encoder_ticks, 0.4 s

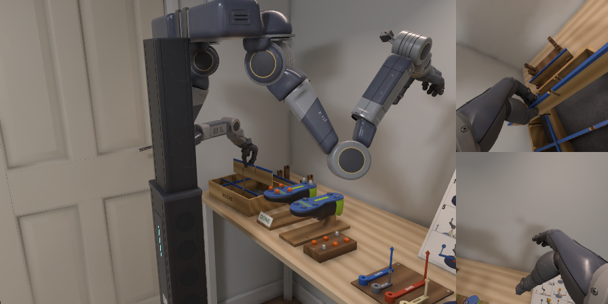R joints 50 44 -23 106 58 -90 18, 520 -266 514, 23 54 -81, 97 -7 23, 96, tips 15 -12 123, 21 106 124, 4 106 125, -13 107 122, -28 104 102. L joints -25 -19 53 100 14 -48 -20, 357 428 151, -2 24 -97, -98 -18 -2, 0, tips 15 -38 124, 24 -53 126, 6 -54 125, -10 -42 56, -22 -41 51. Torso joints 763. Base. Camera -432 -1042 664, 41 87 -26, 90 -44 -4
2611,2548,1787,3251,2711,1021,2254,96,15,-12,123,21,106,124,4,106,125,-13,107,122,-28,104,102,1762,1831,2648,3185,2206,1506,1818,0,15,-38,124,24,-53,126,6,-54,125,-10,-42,56,-22,-41,51,763,0,0,2048

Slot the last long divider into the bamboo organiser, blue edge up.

2611,2548,1787,3251,2711,1022,2254,96,15,-12,123,21,106,124,4,106,125,-13,107,122,-28,104,102,1774,1825,2642,3164,2236,1541,1827,0,18,-50,120,22,-45,123,6,-49,124,-11,-43,56,-22,-41,51,763,0,0,2048
